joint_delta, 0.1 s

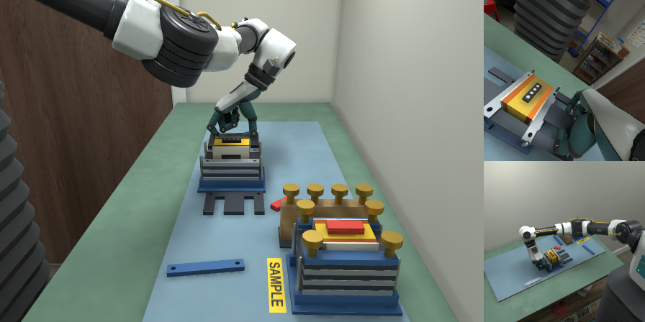R joints 11 59 70 89 -106 -102, 302 -538 70, -11 -5 -99, -3 100 -4, 20, tips 17 23 107, 17 71 108, 6 45 63, -10 43 56, -22 42 51. Torso joints 385. Base. Camera -531 -590 398, 91 4 -41, 4 -100 -1

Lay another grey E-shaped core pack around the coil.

R495504504506502505485t501518492i503482492m500500500r500499501l500500500 B500500500
